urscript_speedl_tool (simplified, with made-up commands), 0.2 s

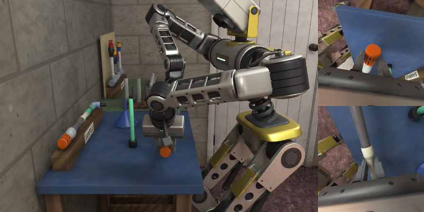R 52 380 1092, 0 100 0, -99 0 14, 18. L 15 381 817, 7 88 46, -99 0 13, 31. Base. Camera 472, -1 29 96, 100 2 0

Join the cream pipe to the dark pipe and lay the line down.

right: speedl(in_tool([-0.001, 0.001, 0.001, 0.00, 0.00, 0.00]), a=5)
right: rq_move(255)
left: speedl(in_tool([0.004, 0.000, -0.002, 0.00, 0.00, 0.00]), a=5)
left: rq_move(255)
set_base([0.000, 0.000, 0.00])
